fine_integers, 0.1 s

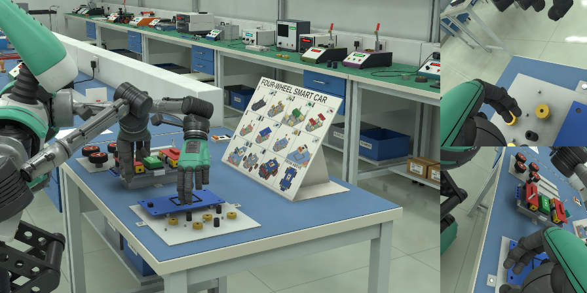R 360 -227 140, 0 1 -100, -1 100 1, 19, tips 15 29 124, 24 63 125, 7 64 126, -10 40 66, -21 39 60. L 501 -191 63, 0 0 -100, 26 97 0, 37, tips 15 -21 124, 24 -73 125, 6 -73 125, -10 -40 66, -21 -39 60. Base. Camera 335 -1601 583, 17 95 -27, 98 -18 -1
35994,-22739,13979,105,-31373,-91,1927,1501,2942,12427,2394,6336,12513,654,6403,12551,-955,4021,6605,-2094,3879,5980,50098,-19094,6311,-4036,-31134,-44,3664,1490,-2111,12426,2374,-7280,12549,648,-7271,12516,-986,-4002,6595,-2142,-3866,5970,0,0,0

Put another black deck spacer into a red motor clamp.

36022,-22802,13772,59,-31371,-11,1938,1501,2906,12426,2390,6374,12514,652,6409,12549,-961,4025,6563,-2072,3872,5986,50184,-19423,4866,-4089,-31194,-22,3708,1505,-2070,12425,2372,-7290,12549,646,-7308,12513,-996,-4038,6534,-2117,-3857,5966,12,5,-5
